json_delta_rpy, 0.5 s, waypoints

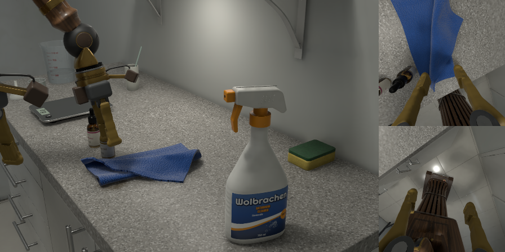R 365 4 1053, 0 0 -100, 0 -100 0, 100. L 397 358 959, 24 -10 -97, 58 -78 22, 52. Camera 737 -455 1337, -18 91 -38, 98 19 -2

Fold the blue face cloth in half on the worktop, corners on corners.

{"right": {"position": {"x": 0.3, "y": 0.1, "z": -0.1}, "rotation": {"roll": 0.1, "pitch": 0.0, "yaw": 0.0}}, "left": {"position": {"x": 151.0, "y": -10.2, "z": -21.4}, "rotation": {"roll": 5.6, "pitch": 12.7, "yaw": 1.3}}}
